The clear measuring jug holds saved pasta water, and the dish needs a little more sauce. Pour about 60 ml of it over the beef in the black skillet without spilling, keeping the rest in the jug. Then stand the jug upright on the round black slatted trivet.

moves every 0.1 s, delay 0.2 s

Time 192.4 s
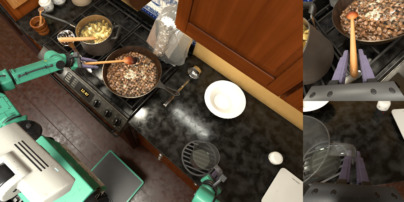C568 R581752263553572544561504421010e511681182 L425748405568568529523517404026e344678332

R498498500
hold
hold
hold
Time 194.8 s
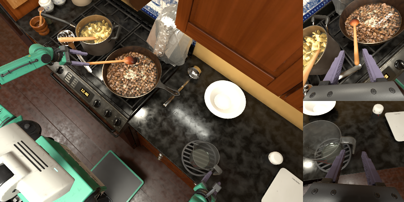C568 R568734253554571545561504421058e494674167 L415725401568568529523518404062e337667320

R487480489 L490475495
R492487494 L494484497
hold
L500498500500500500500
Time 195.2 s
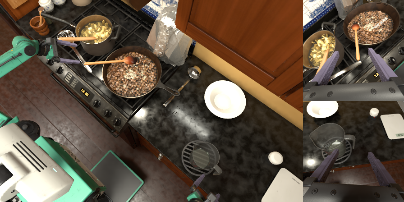C568 R561723247554572545560504420080e485674163 L410712399568568529523518404080e335664316

hold
hold
hold
R499499498
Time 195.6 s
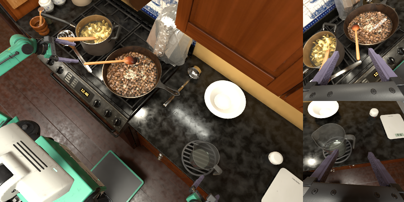C568 R561723247553572545561504421080e485674163 L410712399568568528523517404080e335665316

R500500498
R500500498
hold
hold
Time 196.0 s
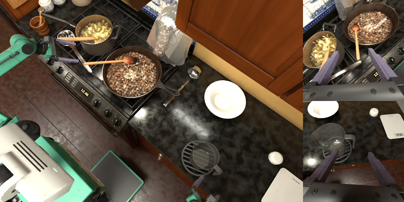C568 R561723247553572545561504421080e484674163 L409712399568568528523517404080e335665316

hold
hold
hold
hold
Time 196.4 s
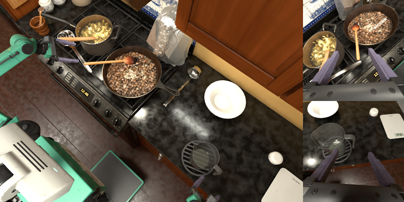C568 R561723246553572545561504421080e484674163 L410712399568568528523517404080e335665316

hold
hold
hold
hold
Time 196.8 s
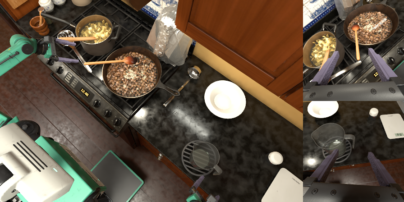C568 R561723246553572545561504421080e484674163 L410712399568568528523517404080e335665316

hold
hold
hold
hold
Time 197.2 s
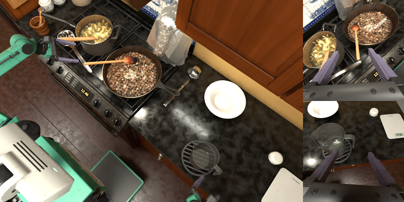C568 R561723246553572545561504421080e484674163 L410712399568568528523517404080e335665316

hold
hold
hold
hold
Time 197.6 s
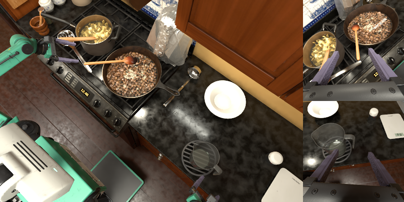C568 R561723246553572545561504421080e484674163 L410712399568568528523517404080e335665316

hold
hold
hold
hold
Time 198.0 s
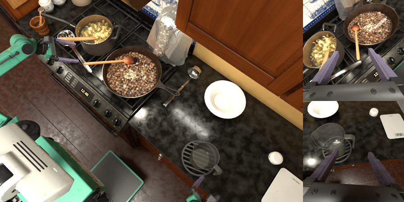C568 R561723246553572545561504421080e484674163 L410712399568568528523517404080e335665316

hold
hold
hold
hold
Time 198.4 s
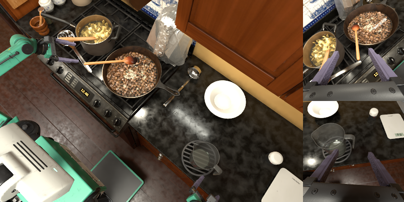C568 R561723246553572545561504421080e484674163 L410712399568568528523517404080e335665316

done
